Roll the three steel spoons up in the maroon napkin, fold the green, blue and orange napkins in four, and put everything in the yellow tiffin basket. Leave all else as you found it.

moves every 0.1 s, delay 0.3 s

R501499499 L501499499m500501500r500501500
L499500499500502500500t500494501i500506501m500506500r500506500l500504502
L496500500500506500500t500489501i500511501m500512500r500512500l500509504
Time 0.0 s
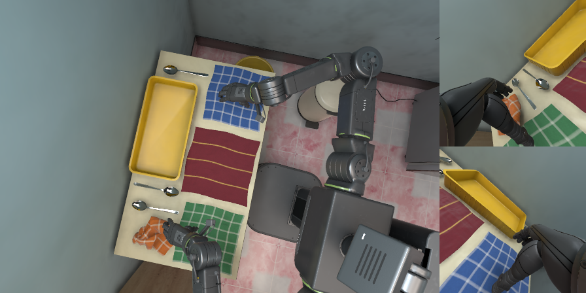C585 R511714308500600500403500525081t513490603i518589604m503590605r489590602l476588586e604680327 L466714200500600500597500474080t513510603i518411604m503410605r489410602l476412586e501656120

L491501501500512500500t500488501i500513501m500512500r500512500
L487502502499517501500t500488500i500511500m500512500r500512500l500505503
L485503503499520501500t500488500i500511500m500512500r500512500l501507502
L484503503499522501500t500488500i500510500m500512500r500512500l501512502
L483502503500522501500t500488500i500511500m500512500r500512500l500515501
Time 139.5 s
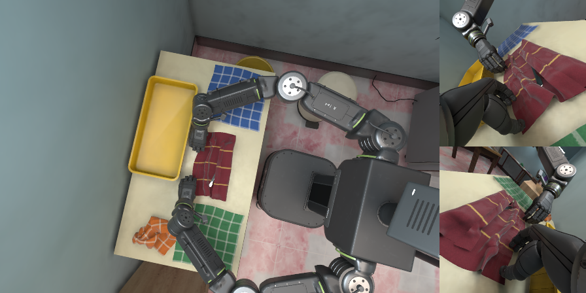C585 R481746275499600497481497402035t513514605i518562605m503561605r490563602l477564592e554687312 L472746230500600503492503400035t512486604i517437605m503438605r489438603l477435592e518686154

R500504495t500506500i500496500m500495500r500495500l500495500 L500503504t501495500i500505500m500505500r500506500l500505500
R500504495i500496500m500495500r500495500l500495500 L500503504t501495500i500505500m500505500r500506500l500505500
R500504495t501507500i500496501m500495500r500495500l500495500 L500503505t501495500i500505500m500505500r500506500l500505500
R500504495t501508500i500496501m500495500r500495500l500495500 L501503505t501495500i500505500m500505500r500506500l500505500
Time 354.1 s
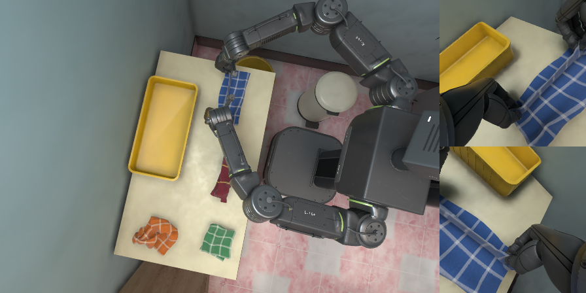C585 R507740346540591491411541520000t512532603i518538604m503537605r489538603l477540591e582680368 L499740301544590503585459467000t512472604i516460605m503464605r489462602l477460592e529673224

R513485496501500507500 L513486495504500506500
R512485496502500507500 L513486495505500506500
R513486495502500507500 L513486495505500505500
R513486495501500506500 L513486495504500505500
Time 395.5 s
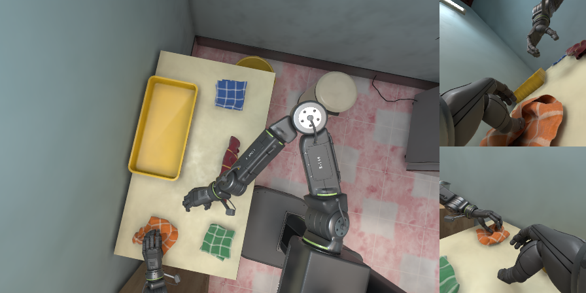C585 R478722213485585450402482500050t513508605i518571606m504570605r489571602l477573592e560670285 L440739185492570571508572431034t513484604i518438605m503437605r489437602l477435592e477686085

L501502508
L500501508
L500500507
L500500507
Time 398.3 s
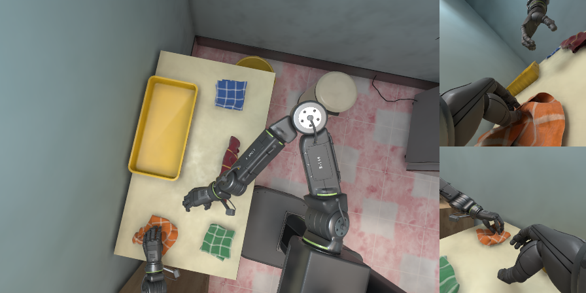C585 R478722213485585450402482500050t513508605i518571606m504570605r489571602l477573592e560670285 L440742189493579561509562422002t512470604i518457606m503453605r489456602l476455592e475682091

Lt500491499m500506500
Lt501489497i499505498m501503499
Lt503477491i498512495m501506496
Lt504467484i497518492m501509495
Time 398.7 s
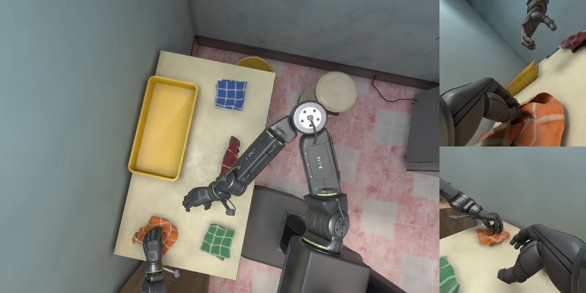C585 R478722213485585450402482500050t513508605i518571606m504570605r489571602l477573592e560670285 L440742189493579561509561422000t512469606i518458606m503458606r489461602l477460591e475682091

Lt505465482i498519490m501510494
hold
hold
hold
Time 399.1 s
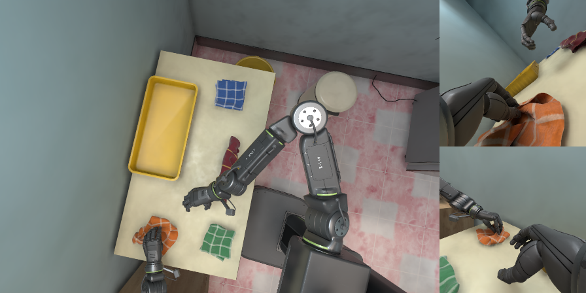C585 R478722213485585450402482500050t513508605i518571606m504570605r489571602l477573592e560670285 L440742189493579561509561422000t511467606i517457606m503459606r489461602l477460591e475682091

hold
L501495500
L502490500499499500500
L502484501499498500500
L503479501498497500500
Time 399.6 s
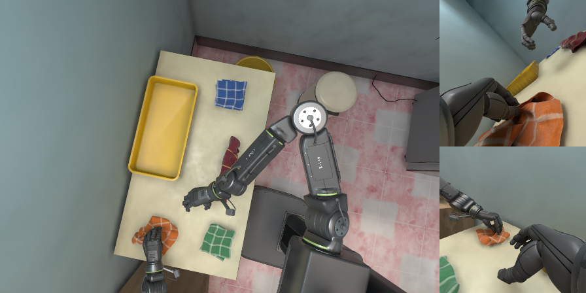C585 R478722213485585450402482500050t513508605i518571606m504570605r489571602l477573592e560670285 L440742189493579561509561422000t511464605i519457606m504459606r489461602l477460591e475682091

L503477501498495500500
L503475501497494500500
L503475500497493499500
L503475500497493499500
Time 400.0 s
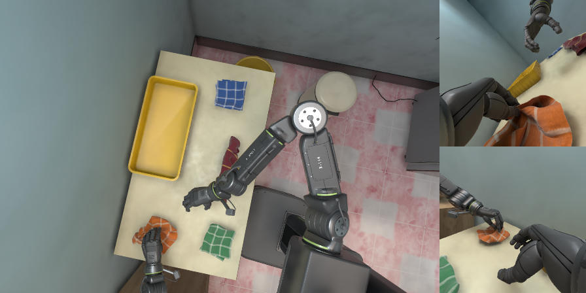C585 R478722213485585450402482500050t513508605i518571606m504570605r489571602l477573592e560670285 L440737189492580560511560421000t511464605i519457606m504459606r489461602l477460591e476679090

L503476499497492499500
L503475499497492500500
L503475498497491500500
L503475498497491499500
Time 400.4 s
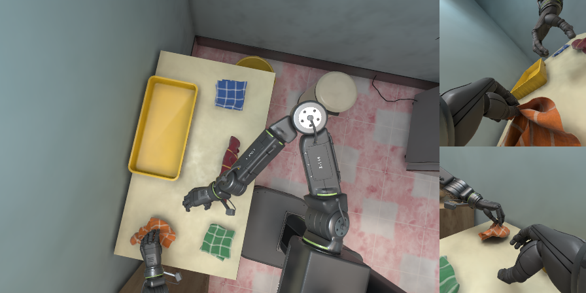C585 R478722213485585450402482500050t513508605i518571606m504570605r489571602l477573592e560670285 L440729189488582556517557420000t511464605i519457606m504459606r489461602l477460591e477675086

L503476498497491499500
L503476498497491499500
L503478498497492499500e502505494
L503480498497492499500e501504497
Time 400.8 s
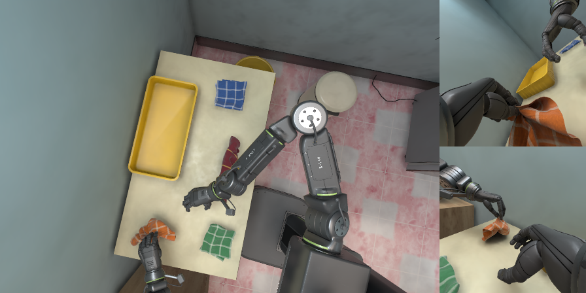C585 R478722213485585450402482500050t513508605i518571606m504570605r489571602l477573592e560670285 L441721189483584551526554420000t511463605i519457606m504459606r489461602l477460591e479675082

L503484499498494499500
L502488499499495500500
L501493499t505470484
hold
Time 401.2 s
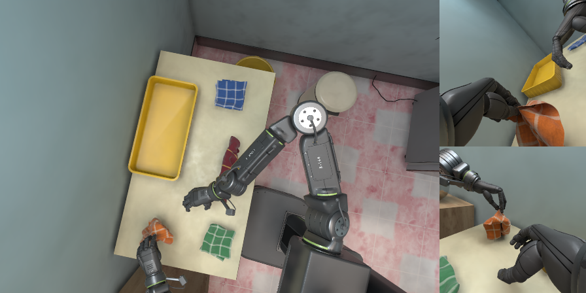C585 R478722213485585450402482500050t513508605i518571606m504570605r489571602l477573592e560669285 L441715188480586547534551421000t511463605i519457606m504459606r489461602l477460591e480676079

hold
hold
hold
hold
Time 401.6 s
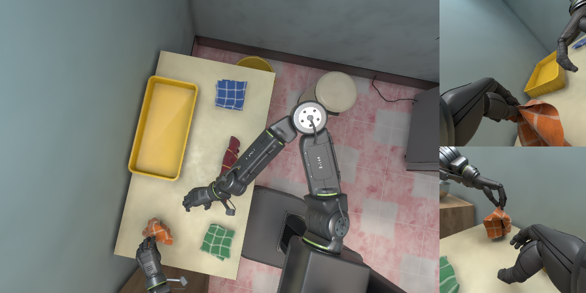C585 R478722213485585450402482500050t513508605i518571606m504570605r489571602l477573592e560670285 L441712188478586546537551422000t511463605i519457606m504459606r489461602l477460591e480676079

hold
hold
hold
hold
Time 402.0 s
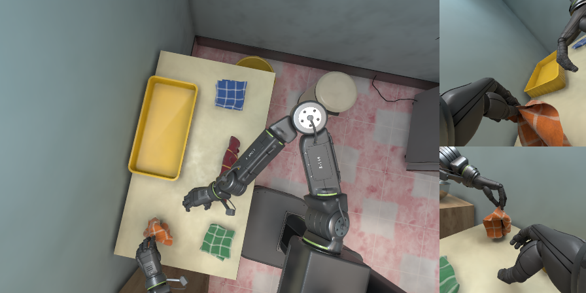C585 R478722213485585450402482500050t513508605i518571606m504570605r489571602l477573592e560670285 L441712188478586546537551422000t511463605i519457606m504459606r489461602l477460591e480676079

hold
Re500505501
Re502515503
Re502525503
Re504531504
Re505532504
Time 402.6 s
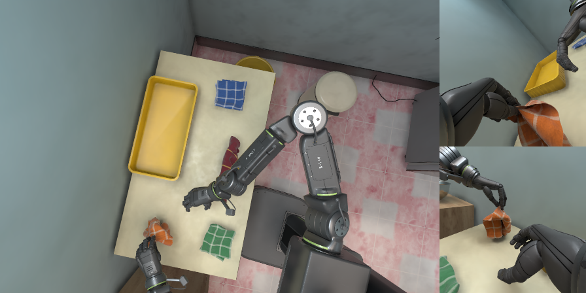C585 R478722213485585450402482500050t513508605i518571606m504570605r489571602l477573592e560670285 L441712188478586546537551422000t511463605i519457606m504459606r489461602l477460591e480676079

Re504532502 Le500500500
Re503531500
Re502531499
Re503532499
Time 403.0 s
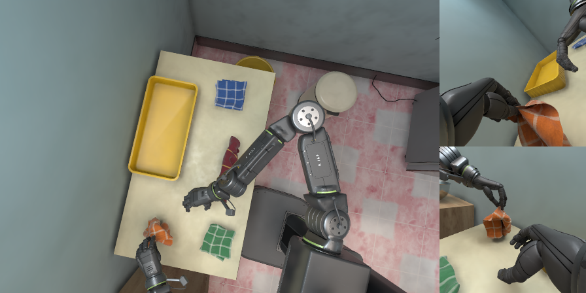C585 R478722213485585450402483499050t513508605i518571606m504570605r489571602l477573592e562678287 L441712188478586546537551422000t511463605i519457606m504459606r489461602l477460591e480676079

Re502532497
Re502533496
Re501535494
Re500537492
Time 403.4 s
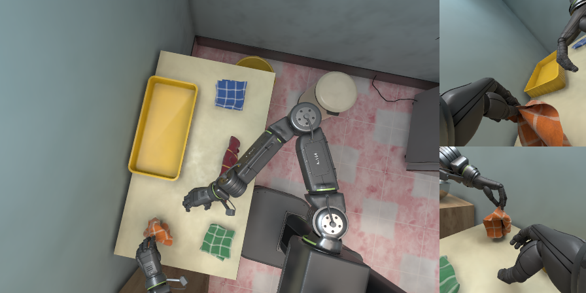C585 R478722213485585450402483499050t513508605i518571606m504570605r489571602l477573592e563688287 L441712188478586546537551422000t511463605i519457606m504459606r489461602l477460591e480676079

Re500540490
Re500544487
Re498548482
R501500500499501500500t500505500i500496500m500495500r500496500l500495500e498543482 L501498499499499500500
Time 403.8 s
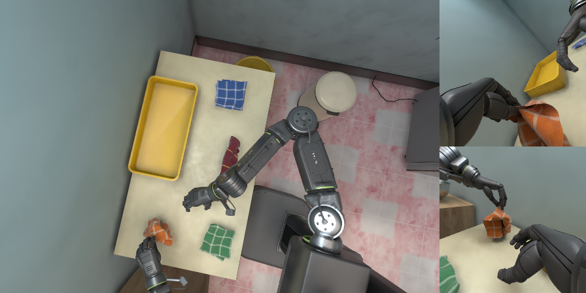C585 R478722213485585450402483499050t513508605i518571606m504570605r489571602l477573592e564699285 L441712188478586546537551422000t511463605i519457606m504459606r489461602l477460591e480676079

R501500499499503500500e498529487 L501497499499496500500
R500499498498504499500i500496500r500496500e498516492 L501495498500493500500
R500498497497506499500t500507500i500497500 L501493497500489500500
R499497497496507499500t500501500i500499500 L500492496500487500500
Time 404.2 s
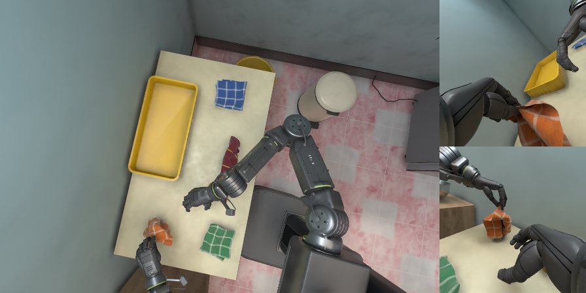C585 R478722213485585450402483499048t513509605i518570606m504569605r489570602l477571592e563713281 L441712188478586545537550422000t511463605i519457606m504459606r489461602l477460591e480676079

R499498496495508499500 L499491496500485500500
R500498496495508499500 L499491497500485500500
R500499496495508499500 L499490497501484500500
R500498496495508499500 L500491497501485500500
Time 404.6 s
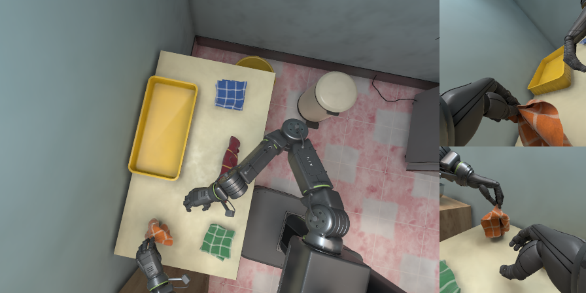C585 R478722212483584448401484506038t513515605i518566606m504566605r489566602l477567592e563718278 L441711187474587542544550426000t511463605i519457606m504459606r489461602l477460591e480679078

R499498496495508500500 L500491496500485500500
R499498496495508500500 L500491497500485501500
R499498496495508500500 L500491497500485501500
R499498496495508500500 L500491497500485501500
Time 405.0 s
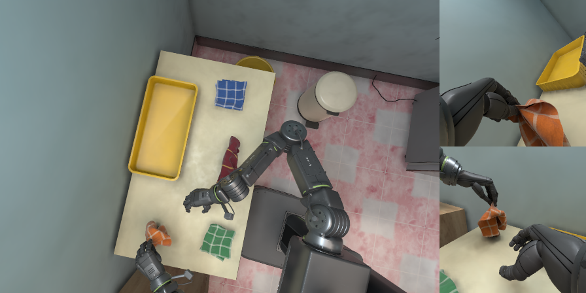C585 R477722211479581445402486515040t513513605i518566606m504566605r489566602l477567592e563720277 L440708186467587538557550435000t512463605i519457606m504459606r489461602l477460591e479681079

R499498496495508500500 L499492496500485500500
R499498496495507500500 L500493496500485500500
R498498495495507500500 L500493497500485500500
R498498495495507500500 L500492497500485500500e495494517
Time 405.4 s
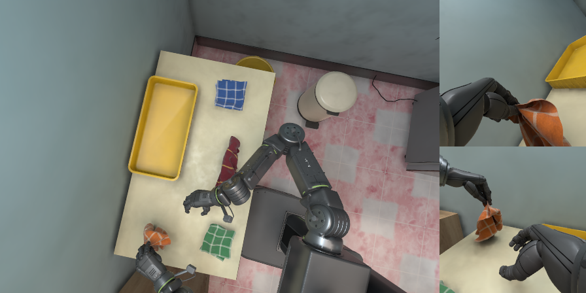C585 R477721210475578443404487525040t513513605i518566606m504566605r489566602l477567592e562722275 L440705185461586532567550445000t512463605i519457606m504459606r489461602l477460591e478681082

R497498495495508500500 L500493497500485500500e496488517
R497498495495508500500e493510492 L500493497500484500500e496482517
R496498495495508501500 L500493497500485500500e497479518
R496498495495508501500 L500493497500485500500e499469519
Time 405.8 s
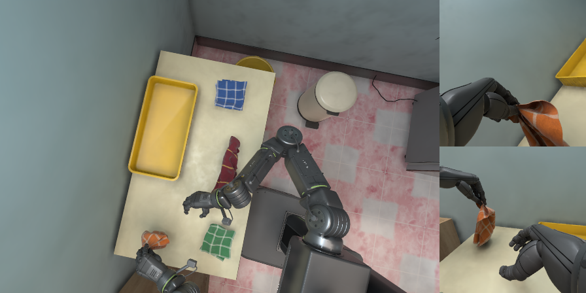C585 R476721209470574440406489534040t513513605i518566606m504566605r489566602l477567592e561725273 L439703184457587525575550457000t512463605i519457606m504459605r489461602l477460591e477681086

R496499494495508501500 L501494497499485500500e502456521
R495498494495508501500 L501494497499485500500e507443525
R495498494495508501500e492506492 L500494497499485500500e513436528
R494498494495508501500e491503494 L499494496500484500500e517438530
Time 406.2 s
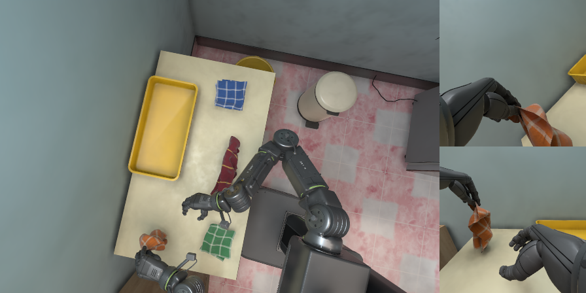C585 R474720207464571439410491542040t513513605i518566606m504566605r489566602l477567592e559728270 L439701183453587518581550470000t512463605i519457606m504459605r489461602l477460591e476674092

R494498494495507502500e491501496 L499494495500484500500e519445532
R493497494495507502500e491503494 L499493495500484500500e520453533
R493498494495507502500 L499494495500484500500e521459533
R492498493495508502500 L500494496499485500500e521466534
